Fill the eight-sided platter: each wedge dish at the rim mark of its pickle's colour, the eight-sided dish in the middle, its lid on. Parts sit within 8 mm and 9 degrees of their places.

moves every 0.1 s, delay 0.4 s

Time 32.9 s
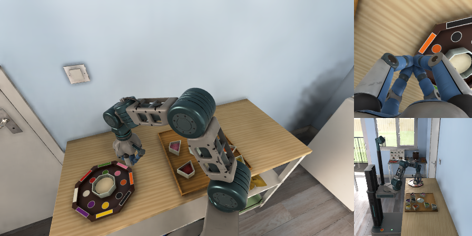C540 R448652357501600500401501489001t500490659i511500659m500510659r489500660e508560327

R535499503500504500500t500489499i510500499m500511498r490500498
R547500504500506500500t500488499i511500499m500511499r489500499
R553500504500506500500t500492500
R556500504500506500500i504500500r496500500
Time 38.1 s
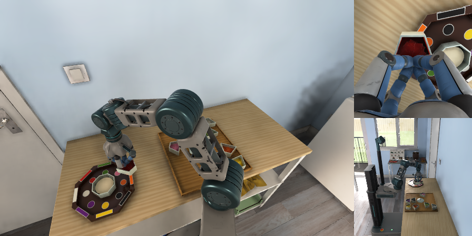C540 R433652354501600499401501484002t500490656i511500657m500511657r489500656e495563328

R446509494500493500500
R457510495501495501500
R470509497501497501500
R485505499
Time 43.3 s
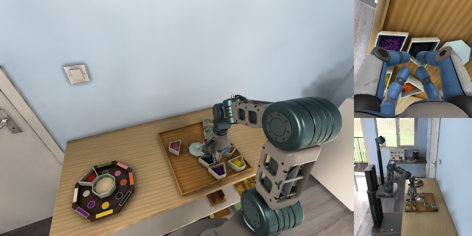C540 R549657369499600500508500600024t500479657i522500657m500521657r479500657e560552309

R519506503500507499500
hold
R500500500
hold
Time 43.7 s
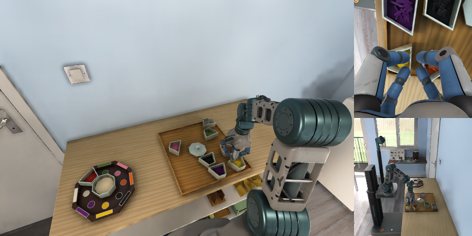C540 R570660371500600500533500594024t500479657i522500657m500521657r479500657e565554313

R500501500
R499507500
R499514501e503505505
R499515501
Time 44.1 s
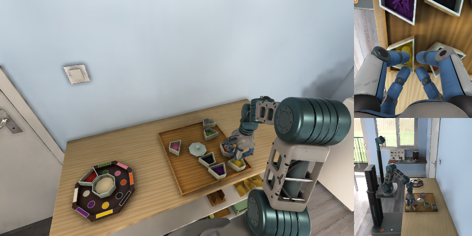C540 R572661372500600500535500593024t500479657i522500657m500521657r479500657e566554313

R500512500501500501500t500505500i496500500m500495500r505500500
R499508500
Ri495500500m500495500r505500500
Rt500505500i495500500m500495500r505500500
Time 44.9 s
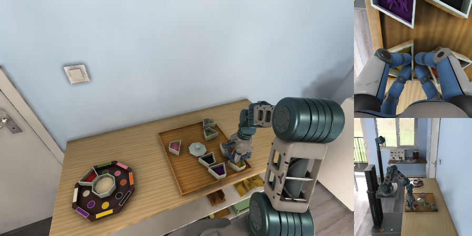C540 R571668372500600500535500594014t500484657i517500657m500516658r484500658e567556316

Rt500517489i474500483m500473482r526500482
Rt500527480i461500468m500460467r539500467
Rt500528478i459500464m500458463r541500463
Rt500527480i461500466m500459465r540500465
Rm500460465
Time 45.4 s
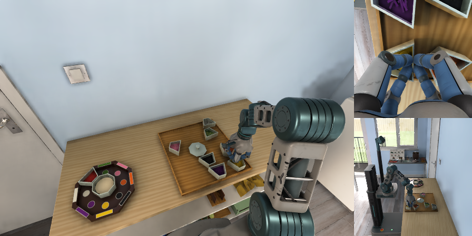C540 R571668372500600501535500594007t500488658i513500658m500513658r488500658e567556316

R500498500t500526481
R500490500
R499480500500499499500
R492467498500496499500
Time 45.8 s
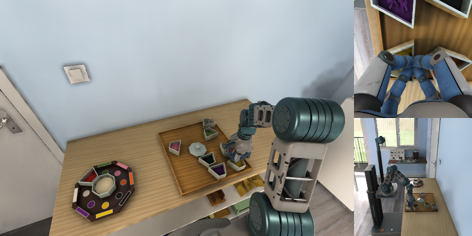C540 R571668372500600501535500594002t500490655i511500656m500511656r490500656e567556316

R482461494500491500500
R465472488500482500500
R449488482499474500500
R441497479499469500500
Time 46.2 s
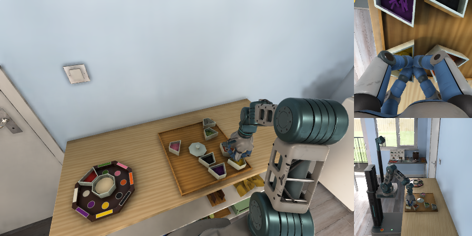C540 R571662372500600501534499594002t500490655i511500656m500511656r490500656e566554311

R441500478499468500500
R442500477499469500500
R441500477500468500500
R441500476500468500500
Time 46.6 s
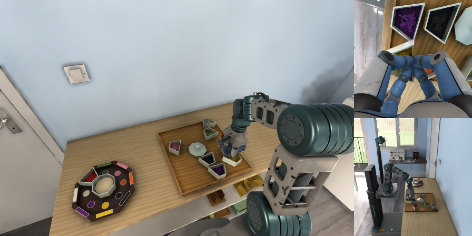C541 R554652366500600501505499600002t500490655i511500656m500511656r490500656e561551302

R442500475499468501500
R442500474499467501500
R442500474499467500500
R443499474499466500500
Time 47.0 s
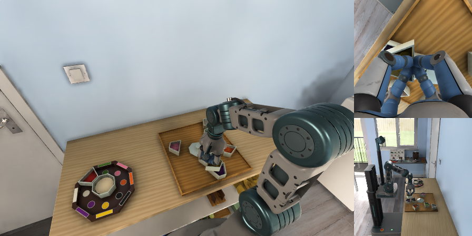C540 R529652356501600501458499591002t500490655i511500656m500511656r490500656e557551300

R443499474499466500500
R443500474500465501500
R442500474500465501500
R442500474500464500500
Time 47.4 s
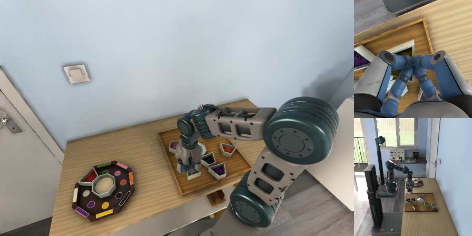C540 R504652345501600501420500560002t500490655i511500656m500511656r490500656e550551306

R443500473500464500500
R443500474499463500500e456508505
R443499475499462501500
R443500476500462501500
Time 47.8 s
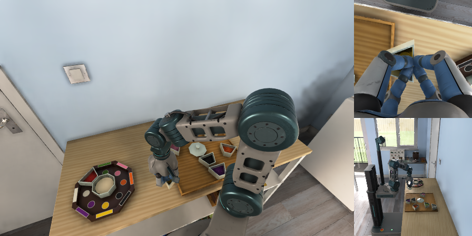C540 R479652333500600501401500512002t500490655i511500656m500511656r490500656e535551312

R441501478500462501500
R443504479500462500500
R449507481500465501500
R459510486500472501500
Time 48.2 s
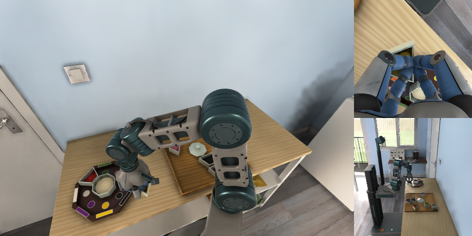C540 R454652322500600500410500457002t500490655i511500656m500511656r490500656e515555314

R471510491500481501500
R486506497500490501500
R496501500t500525482r540500464
hold
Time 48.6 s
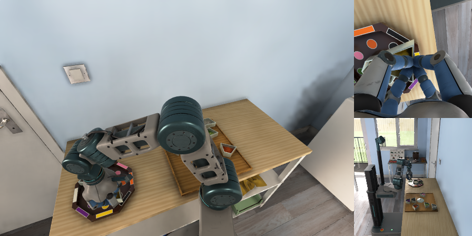C540 R431655313501600500445500417002t500490655i511500656m500511656r490500656e495560313

hold
R501507501
R502514503501501500500
R502519503
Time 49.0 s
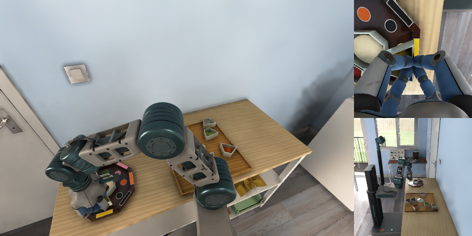C540 R426657312500600500457500410002t500490655i511500656m500511656r490500656e491561313

R500521502
R499518501
R500514501t500520487i469500476m500468475r532500475
R501508500t500507496i488500493m500488493r512500493
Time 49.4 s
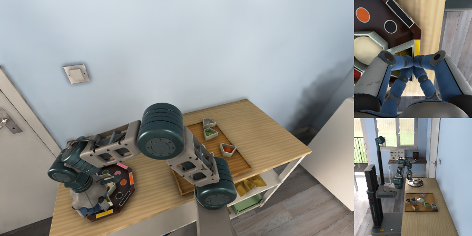C540 R426661312500600501456501410002t500490655i511500656m500511656r490500656e489562313

Rt500499500i501500500m500501500r499500500
R500501500t500497500i503500500m500503500r497500500
Rt500496500i505500500m500505500r495500500
Rt500492500i508500500m500509500r491500500
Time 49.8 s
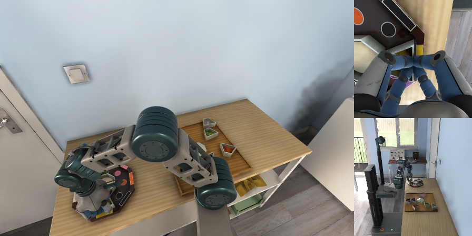C540 R426668313500600501456501410003t500490656i511500656m500511656r489500656e487564313

Rt500490501i509500501m500509500r490500500
Rt500493501i506500501r493500500
R500497500t500498501i502500501m500502501r496500501
R501486501500501500500r500500501
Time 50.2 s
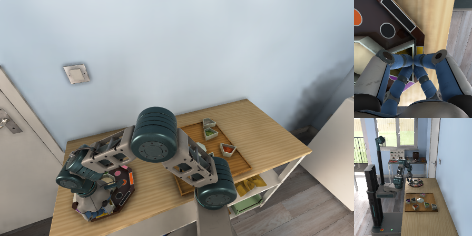C540 R426668313500600501456501410011t500486656i515500656m500515657r485500657e487564313

R504475503500504500500
R517476513500518500500
R530484524500532500500
R538492531499539500500
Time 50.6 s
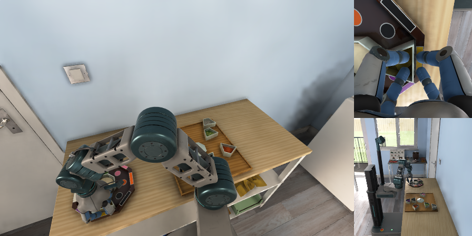C540 R426667313500600501456501410026t500478657i522500657m500522657r477500657e488564313

R540497532499541500500
R540499532500542500500
R540499531500542500500
R539499531500542500500e531498503
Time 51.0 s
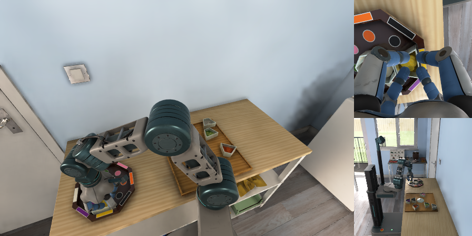C540 R435659320500600501429500429024t500479657i521500657m500522658r478500658e500559316

R539499532500542499500
R540499532500542499500
R539499532500542500500
R539499532500542500500
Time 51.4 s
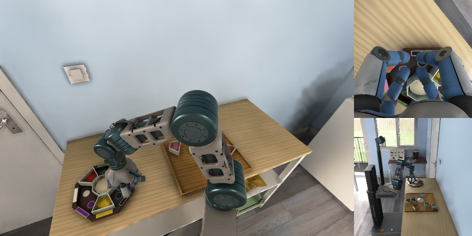C540 R452658334499600500401499484024t500479657i521500657m500522658r478500658e514556318

R540499531500541500500
R539499531500541500500
R539499532500542500500
R539499532500542500500
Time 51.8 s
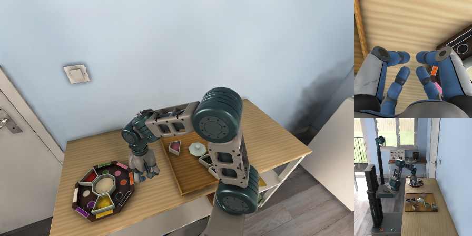C540 R469658347500600500411500546024t500479657i521500657m500522658r478500658e525555320

R539499531500542500500
R539499531500542500500
R540499532500541500500
R539499532500541499500
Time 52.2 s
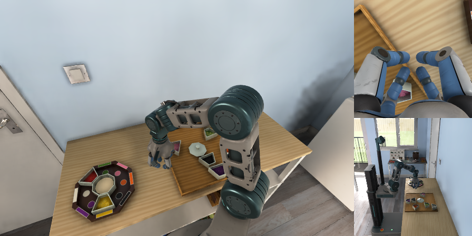C540 R486658361499600500455500589024t500479657i521500657m500522658r478500658e534554321

R540499531500542499500
R539499531501542500500e513506511
R539499532501542500500e513507512
R540499531500541500500e511507515
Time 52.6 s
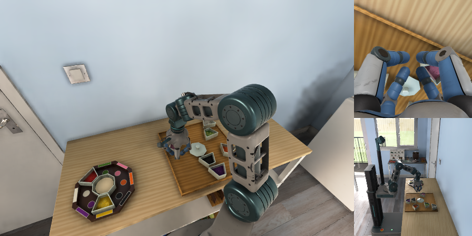C540 R503657375499600500516500599024t500479657i521500657m500522658r478500658e539555325

R539500532500541500500e511507516
R539500532501542500500
R540501531501542500500
R539504531500541500500
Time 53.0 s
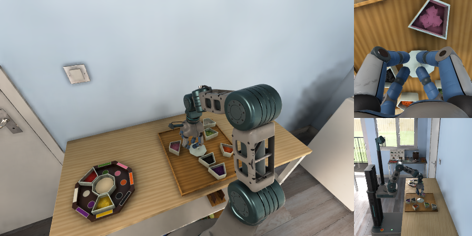C540 R520657389499600500571500570024t500479657i521500657m500522658r478500658e544557331

R537507531500540500500
R532509526500534499500
R524509519501526499500
R512506510501514500500
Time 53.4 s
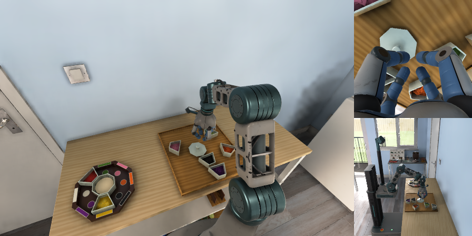C540 R537657402499600500599501515024t500479657i521500657m500522658r478500658e549561339

R504502503
hold
hold
R500500500500500499500
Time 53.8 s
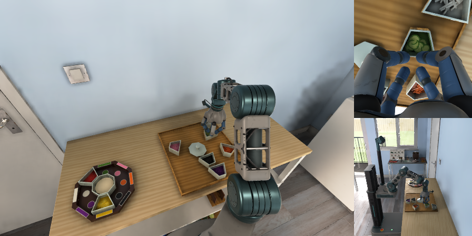C541 R550660412499600500595500470024t500479657i521500657m500522658r478500658e552566346

R500501500
R499507500
R499514500
R499516499
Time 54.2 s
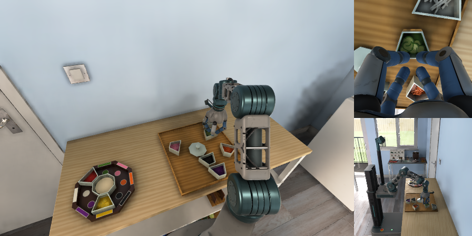C540 R550661412499600500595501469024t500479657i521500657m500522658r478500658e552566346

R499514499t500504500i495500500m500495500r505500500
R500508500
R500504500t500504500i495500500m500494500r505500500
R500501500t500504500i495500500m500494500r505500500
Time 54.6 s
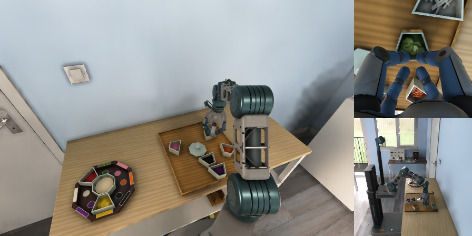C540 R550665412500600500595500469024t500479657i521500657m500522658r478500658e551567348

Rt500504500i495500500m500494500r505500500
Rt500504500i495500500m500494500r505500500
Rt500505500i497500500m500499499r506500500
Rt500505498i492500496m500491496r508500496
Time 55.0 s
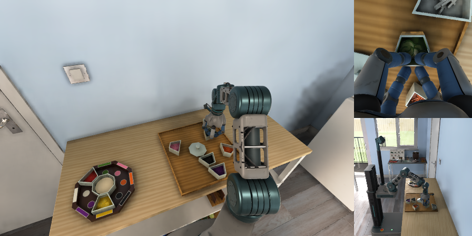C540 R550668412500600500595500469015t500483657i517500657m500517658r483500658e551568349

Rt500516490i474500483m500473482r525500483
Rt500525482i460500468m500459468r539500468
Rt500528479i458500463m500457462r542500463
Rt500526480m500458463r540500464
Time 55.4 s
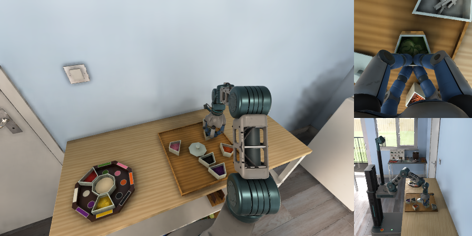C540 R550668412500600500595500469009t500486658i514500658m500514658r487500659e551568349

Rt500526481
R500498500i460500465m500459464r540500465
R500491500t500525482
R499480500500499500500
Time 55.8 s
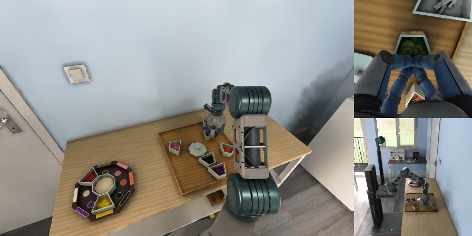C540 R550668412500600500595500469002t500489656i511500656m500510657r490500656e551568349

R495467498500496500500e500491487
R488460495500492499500e497489484
R472471488500480500500
R454487482499468500500
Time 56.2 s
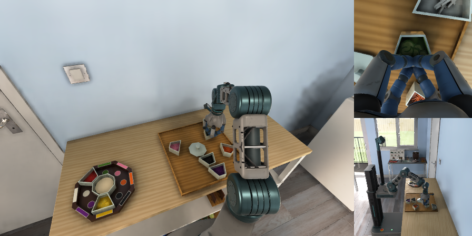C541 R550665412500600500595500469002t500489655i511500656m500510657r490500656e551566347

R445497479499462500500
R443499480500461500500
R443499480500461500500
R442500481499461500500
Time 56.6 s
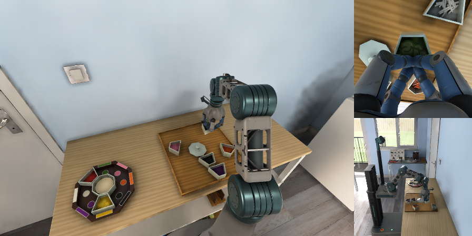C540 R541653409500600500600500490002t500489655i511500656m500510657r490500656e547562341

R442500482499462500500
R442500482499463500500
R442500483500464501500e476504500
R442500483500465501500e475506501
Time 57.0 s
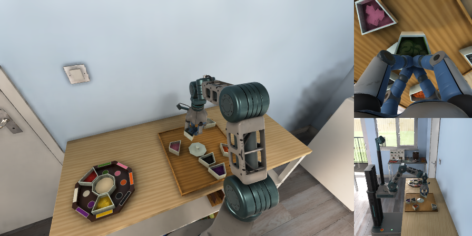C540 R516652400501600501588499547002t500489655i511500656m500510657r490500656e537559337

R443499483499465500500
R442499483499465500500
R441500483500466501500
R442500482500467501500
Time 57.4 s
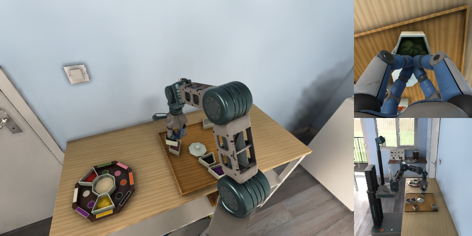C540 R491652392501600500550499586002t500489655i511500656m500510657r490500656e527560336

R443500482500468501500
R442500482500468500500
R443499481500468500500
R443500480500469500500
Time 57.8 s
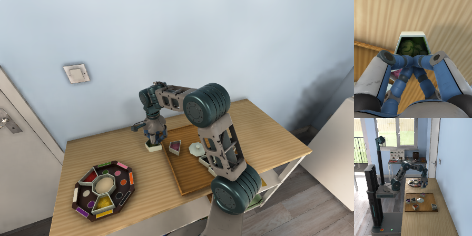C540 R466652385501600500501500600002t500489655i511500656m500510657r490500656e512563337

R443501479500469501500e462517499
R444502479500469501500
R448505479500471500500
R451509480500473500500
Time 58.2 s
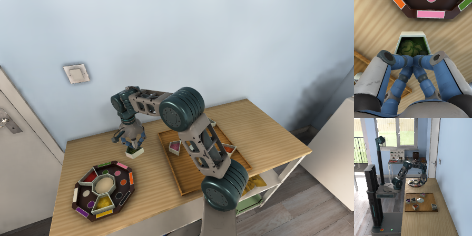C540 R442652377501600500454500589002t500489655i511500656m500510657r490500656e496567337

R461510484500479501500
R474508489500485501500
R487504494500492501500i459501464m501459463r540501465
hold
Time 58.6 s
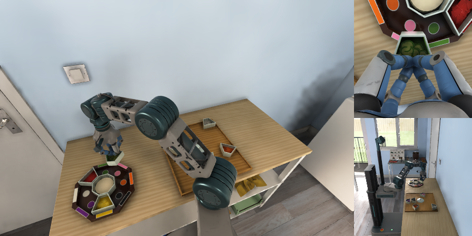C540 R418654368501600500420501560002t500489655i511500656m500510657r490500656e478575335

hold
hold
hold
hold
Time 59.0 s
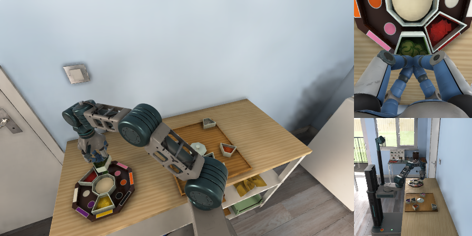C540 R408657363500600500410500544002t500489655i511500656m500510657r490500656e473578334

R500506500
R500514499500501499500
R501519498
R501520498
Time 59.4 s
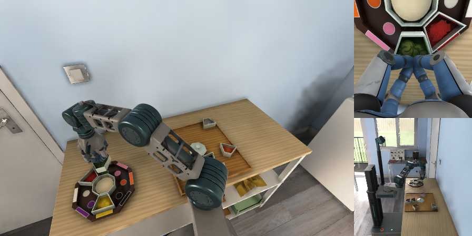C540 R408657363500600500410500544002t500489655i511500656m500510657r490500656e473577334

R501518499
R500513499t500519488i467501475m501467475r532501475
R500507499t500507496i488500493m500488493r512500493
R501503499t500499500i501500500m500501500r499500500
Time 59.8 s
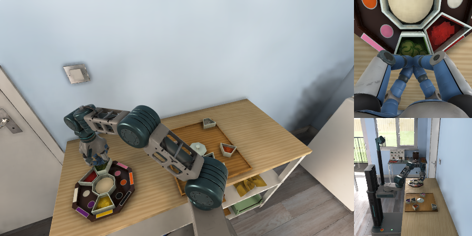C540 R408664363501600500411501545002t500489655i511500656m500510657r490500656e471580335

R500501500t500497500i503500500m500503500r497500500
Rt500496500i505500500m500505500r496500500
Rt500492501i509500500m500509500r491500500
Rt500490501i509500500m500510500r490500500
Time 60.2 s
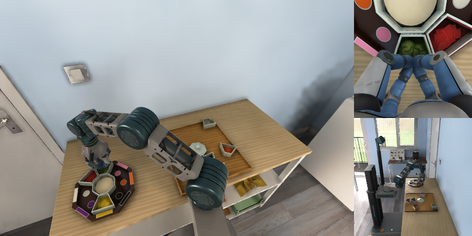C540 R408668363501600500411501545005t500488656i512500657m500512657r488500657e471581335

Rt500494501m500507500r493500500
R500498500t500498500i502500500m500503500r497500500
R501487500t500501500
R506476501m500499500
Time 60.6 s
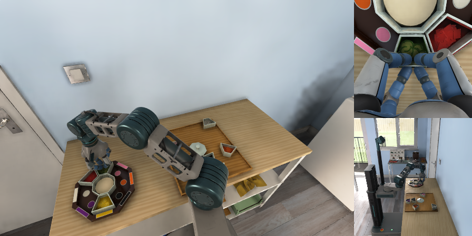C540 R408668363501600500411501545020t500480657i520500657m500519657r481500657e471581335

R525476502t500501501i499500501r501500501
R545483505500499500500e542481499
R559490507
R563495507499499500500
